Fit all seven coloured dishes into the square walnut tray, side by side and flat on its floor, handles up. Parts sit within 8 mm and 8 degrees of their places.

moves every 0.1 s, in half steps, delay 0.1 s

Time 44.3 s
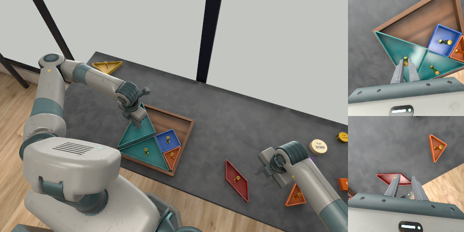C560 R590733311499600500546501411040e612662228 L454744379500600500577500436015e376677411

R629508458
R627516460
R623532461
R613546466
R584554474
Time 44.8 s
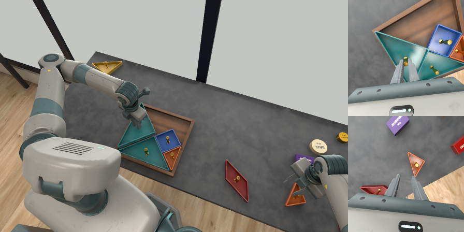C560 R618736302499600500546501411040e609661217 L454744379500600500577500436015e376677411

R550552484
R521536492
hold
hold
hold
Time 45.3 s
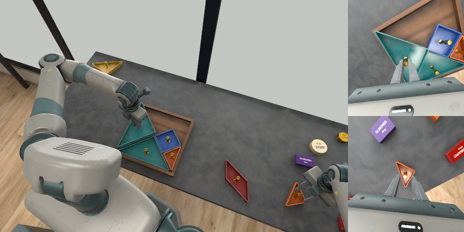C560 R630745298499600500546500411040e609664217 L454745379500600500577500436015e376677411

hold
R497498500
hold
hold
R493496502 L496498502
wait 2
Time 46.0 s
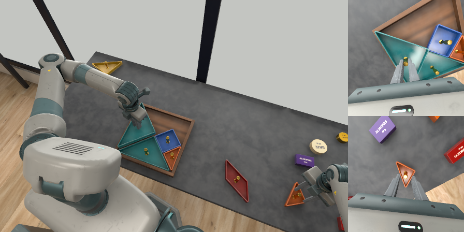C560 R629746299500600500546500411040e609664217 L454745379500600500577500436015e375677411

hold
R497498500
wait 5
R500516500 L496504499
R500534500 L494512500
R500544500 L494522500
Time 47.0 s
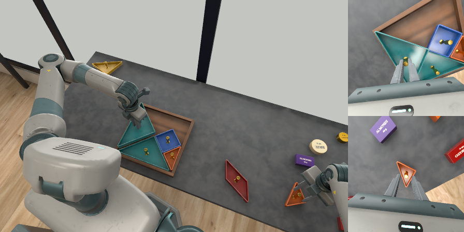C560 R629746299500600500546500411040e609664217 L454745379500600500577500436015e375677411

R500540500 L497528500
R499530499 L494528497
R499518499 L493522493
L491512492
L490508490
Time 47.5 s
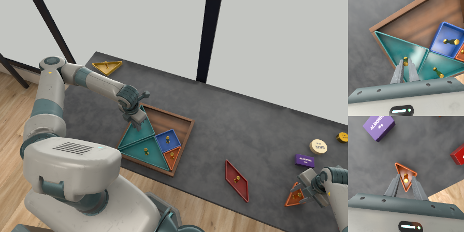C560 R630754299500600500546500411040e609666219 L453751379500600500577500436015e374681410

hold
hold
hold
R497496500500500500460 L497500497500500500525
hold
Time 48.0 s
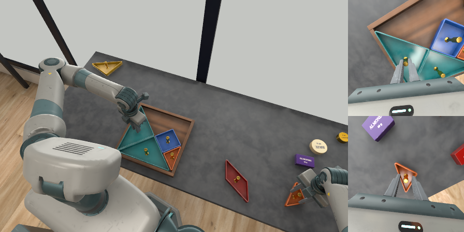C560 R630755299500600500546500411040e609666219 L452752378500600500577500436015e373682409

hold
hold
R497488500 L497488500
R497470500 L497470500
R486440506501504499500 L493444510500502500500
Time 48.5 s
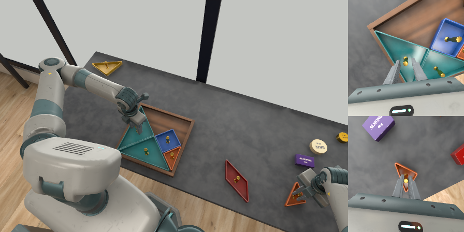C560 R629754299500600500546500411015e609666219 L452751378500600500577500436040e373682409

R467412515501508499500e503474503 L485418525500504500500
R440402529500514500500e505474513 L471412552500508500500
R417410543500520500500 L455426581500514500500
R396432553499526501500 L443450603500518500500
R386452561500528500500 L439470615500520500500
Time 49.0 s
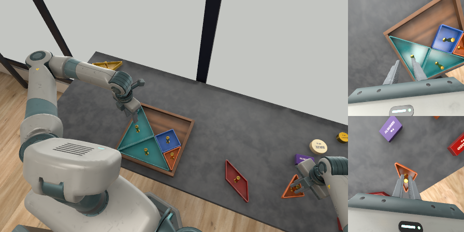C560 R617736306500600500536500407015e610661221 L446735390500600500572500431040e363670407

R381470564500530500500 L437482618500520500500
R378482564500530500500 L437490618500522500500
R378490564500530503500 L437492618501522499500e451482474
R378494564500530503500 L437496618503522500500
R378496564501530501500e505500606 L435498620503520500500
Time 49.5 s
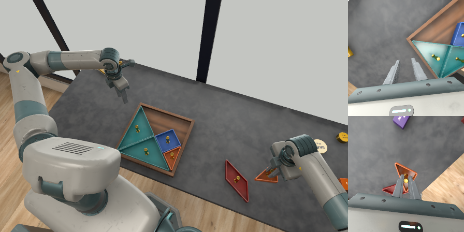C560 R592732320500600500514500401015e613662238 L433733416500600499560499420040e349666401

R377498565501530501500e501498613 L437498621503520500500
R377498565501530501500 L438498620501522501500
R377498565501530501500 L438498620501522501500
R378498564500530500500 L438498620503522500500
R378498564500530500500 L438500620503520500500
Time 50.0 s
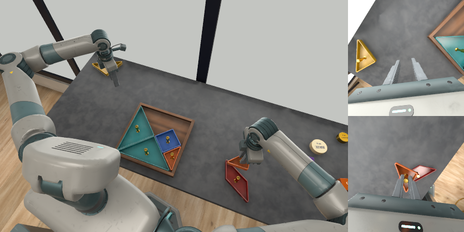C560 R568732333501600500494500400015e613662258 L421733440500600499548499413040e346665399

R378498561501530501500 L437500618503520500500
R378498561501530501500e458506633 L438502617503522503500e533500520
R379498563501530501500e450502633 L439506618504522501500e541498524
R378498564501530501500e441500634 L442512618504522501500
R378498564501530501500 L442526615503520500500e558510529
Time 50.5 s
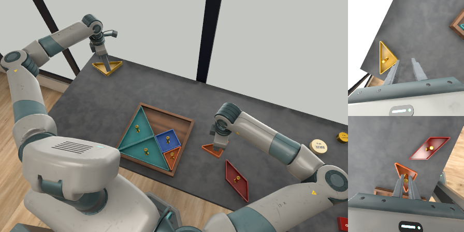C560 R542732347501600500472500404015e605664287 L408734466501600499534499406040e350665402

R379498563501530501500 L445540610501520501500e572516531
R381494564501530501500 L455548589503516503500e572516531
R381498561501532501500 L470556559503512503500e559524522
R379500563501530501500 L486546530
R379500563501530501500 L496526510
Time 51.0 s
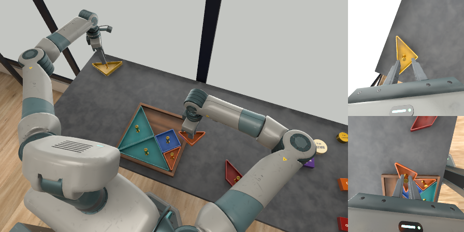C560 R513732363501600500449500414015e585664319 L397744486501600499522499403040e364669408

R379506563501530501500
R381510561501530501500
R383522561501530501500
R386536558501528501500
R406548549503524500500
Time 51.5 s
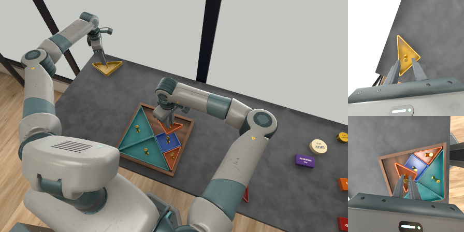C560 R490735376500600499433499426015e567666334 L397746486500600500522500402040e364670408

R436552534503516500500
R467544515
hold
hold
R501500499
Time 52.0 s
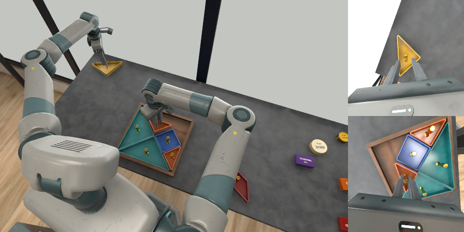C560 R479744382500600500426500433015e554673341 L397746486500600500522500402040e364670408

hold
hold
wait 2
R503496494 L504494496
hold
R504498496 L504494496
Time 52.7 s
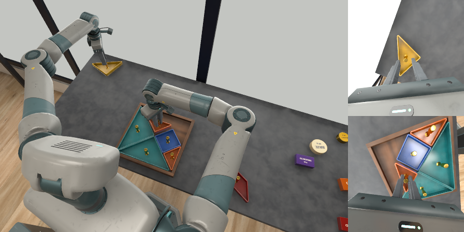C560 R479744382500600500426500433015e554673341 L398746486500600500522500402040e364670408

R503498497
hold
hold
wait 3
R500504497 L499516499
R499512499 L496534499
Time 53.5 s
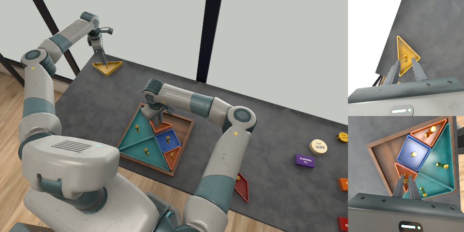C560 R480744382500600500426500433015e554673341 L398746486500600500522500402040e364670408

R499524499 L497546497
R499530499 L499542499
R500528494 L500530497
R500524492 L501516499
R498516490
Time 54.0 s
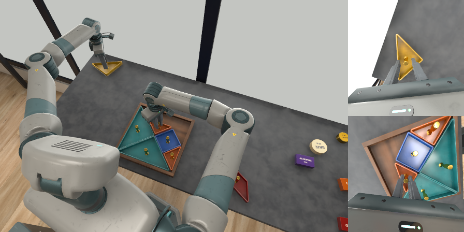C560 R479750382500600500426500433015e554676341 L397754487500600499522499402040e365674408

R498508490
R498502493
L501496496
hold
R500500497500500500525 L501496496500500500460
hold
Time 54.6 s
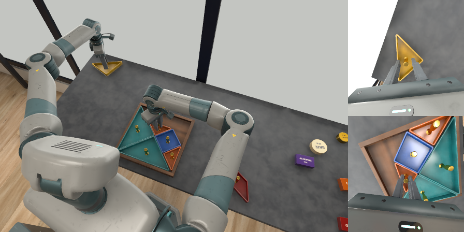C560 R479752381500600500426500433015e554677341 L397755487500600500522500402040e366674408

hold
hold
hold
hold
hold
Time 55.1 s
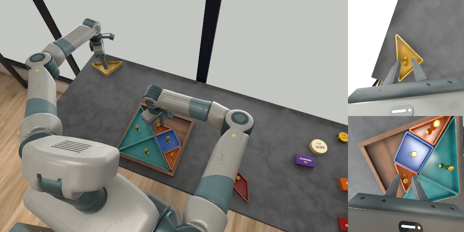C560 R479752381500600500426500433040e554678341 L397755487500600499522499402025e366674408

hold
R500488497 L500486497500498500500
R500470497 L501470496500494500500
R508442491 L512442487500486500500
R525416479 L530416468501472501500
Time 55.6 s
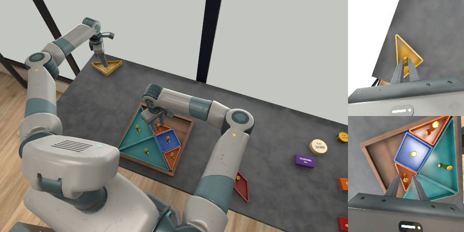C560 R479749381500600500426500433040e554677341 L397753486500600499524499403015e365674408

R549412461 L553406446501462501500e473460494
R577426443 L574418426500456500500
R596450428 L589442413499454499500
R607468422 L596462406499452499500
R610482419 L598478403499452499500
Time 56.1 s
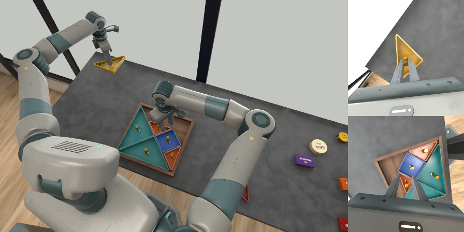C560 R492734371500600501426500433040e566668335 L411737474499600500551501414015e359667406

R610490419 L600486401499454499500
R612494418 L600492401499454499500e517500508
R612496418 L601494400499454499500
R612498418 L601496400499452499500
R612498418 L602498401499454499500
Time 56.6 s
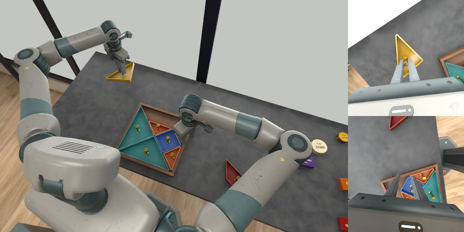C560 R516733354500600501426500433040e588666315 L432735453500600501577501437015e360667406

R609500418e576496377 L602498401499454499500
R610500419e569494370 L600498401499454499500
R610502419e564490363 L600498401499452499500
R612504418 L600498401499452499500
R609508418 L600498401499454499500
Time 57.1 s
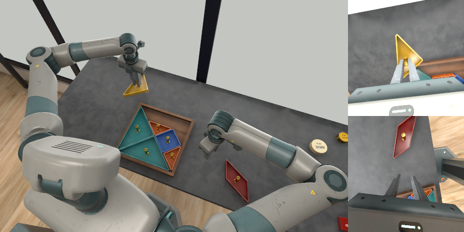C560 R540733337500600500426500433040e605665287 L453735433500600501594500467015e369668410

R610510419 L601494403499454499500e590510521
R606524421 L598496403500454500500e593510518
R603540424 L598498403500452500500e600508516
R583552437 L598498403500452500500e605510513
R556556457 L600498404499454499500
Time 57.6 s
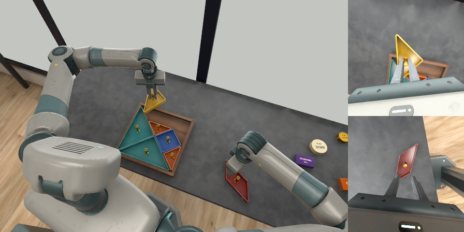C560 R563738320500600500426500433040e613665255 L475735412500600501600500501015e388671414

R529544478 L597498404499454499500
R511526491 L597500404499454499500
L594508407499452499500
L593520409499454499500
L576536424500458500500
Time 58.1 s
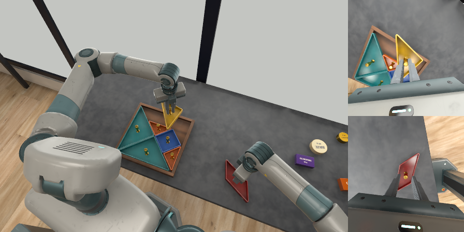C560 R568745316500600500426500433040e613668244 L498737390500600500592500539015e417675414

L549548447500468500500
L523542472501480499500e528524490
L507526490500490497500e507514495
hold
hold
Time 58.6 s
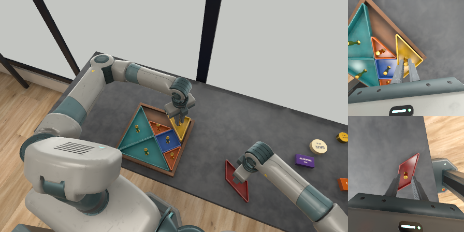C560 R568745316500600500426500433040e613668245 L505744383500600500585500552015e425680412

hold
hold
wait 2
R494498500 L493498502
R493498502
hold
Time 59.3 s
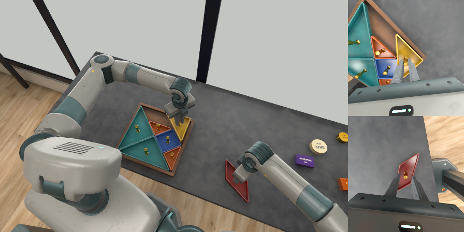C560 R568745316500600500426500433040e613668245 L505744383500600500585500552015e425680412

hold
L497496500
hold
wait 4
R500510500 L501498499
R501522501 L506498497
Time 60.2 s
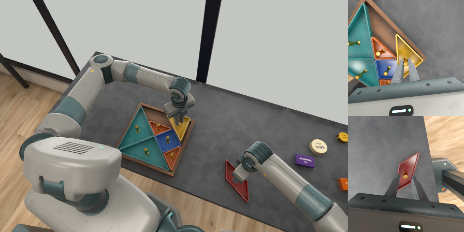C560 R568746317500600500426500433040e613669245 L504744383500600500585500552015e424680412

R501532501 L504504496
R500534500 L503512497
R499532499 L499524499
R497526500 L499532499
R497520500 L499532499
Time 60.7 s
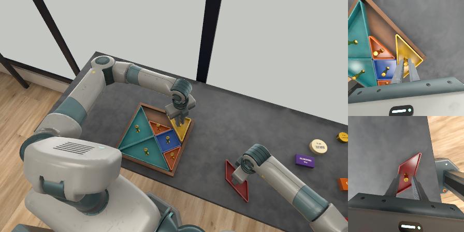C560 R568753317500600500426500433040e612672245 L505748383500600500585500552015e425683411

R497512500 L499526499
L500514500
L500508500
hold
hold
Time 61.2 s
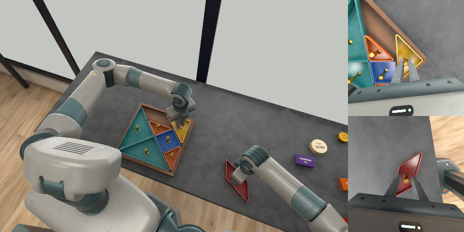C560 R568755317500600500426500433040e612673246 L506752383500600500585500552015e425685410

hold
R499498499500500500460 L499502499500500500525
hold
hold
hold
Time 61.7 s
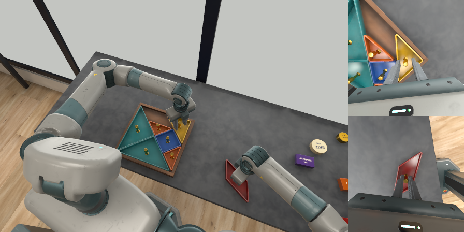C560 R568755317500600500426500433015e612673246 L506752383500600500585500552040e426685410

R497486500 L497488500
R496470499 L497470500
R488442508 L492444509
R471414522500496500500 L482418522
R449400543500492500500e501462572 L463412545
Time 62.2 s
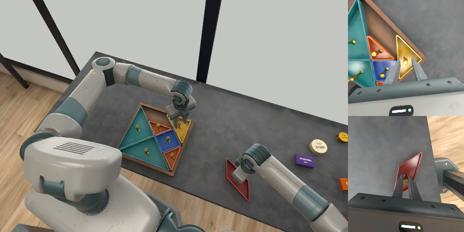C560 R568749317500600500426500433015e612671245 L506747384500600500585500552040e425683411

R427410561499488499500e496464611 L445428571
R412432574499486499500e487474632 L428452592e421460517
R403452581500484500500e474486645 L423470603
R398468586500484500500e466494646 L420480606
R397480585500484500500e455494649 L420488606
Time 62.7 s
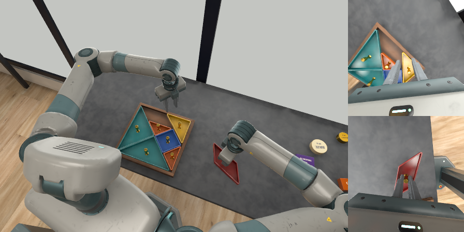C560 R549733334500600500434500425015e609665274 L492734403500600500585500552040e408673415

R394488587501484501500 L420492606
R394494587501482501500 L420496606
R396494589501482501500 L420496606
R397496587503482500500 L420498606e442488495
R397498587503484500500 L420498606
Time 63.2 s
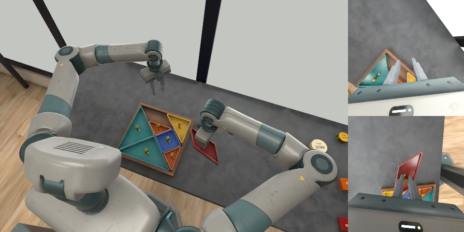C560 R527732353500600499444499417015e596665304 L475733427500600499585500552040e391671415

R397498587503484500500 L420498606
R397498587500484500500 L422498605
R397498587500482500500 L422498605
R397498587501482501500 L431496595
R398500586503482500500 L443496576
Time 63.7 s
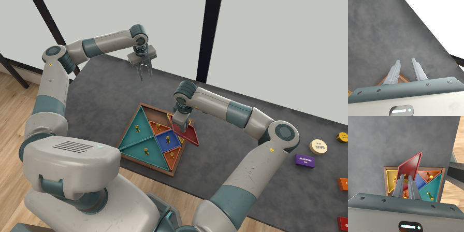C560 R507732371500600499454499411015e581665323 L460733448500600499585500552040e383670413

R398506586503484500500 L464498548
R400512584503484500500 L481498523
R401522583501484501500
R405534581501484501500
R422546567501486501500
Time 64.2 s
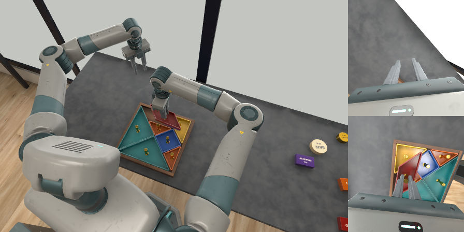C560 R483736391500600499466499406015e553668343 L454733457500600500585500552040e380669413

R448552544503490500500
R475544524
R493526507
hold
hold
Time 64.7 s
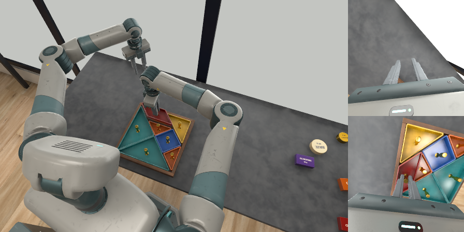C560 R476744398500600500470500405015e544672346 L454733457500600500585500552040e380669413

hold
hold
hold
hold
R504496496 L504496496
R504496496
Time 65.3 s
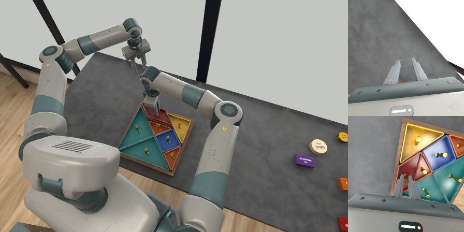C560 R476744398500600500470500405015e544672346 L454733457500600500585500552040e380669413

R504496496
hold
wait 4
R498498496
R496498496
R496504496
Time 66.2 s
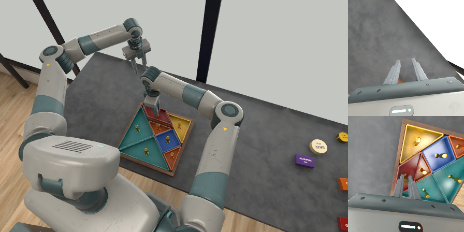C560 R477744397500600500470500405015e544672346 L454733456500600500585500552040e381669413

R497512497
R500522497
R501528499
R501528499
R501522499
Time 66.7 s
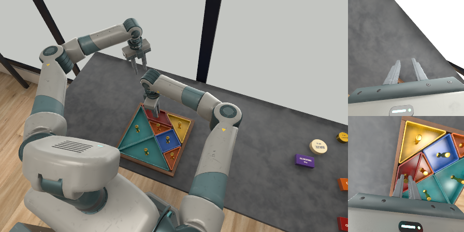C560 R476749397500600500470500405015e544674346 L454733456500600500585500552040e381669413

R500514497
R500508497
hold
R500500497500500500525
hold
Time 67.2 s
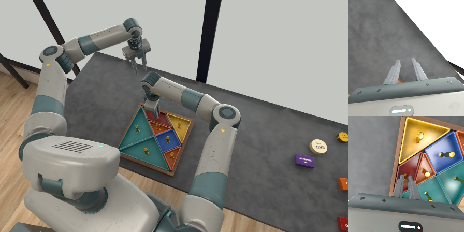C560 R476752398500600500470500405018e543676346 L454733456500600500585500552040e381669413

hold
hold
R501496496
R501480496
R503458497
R503422497
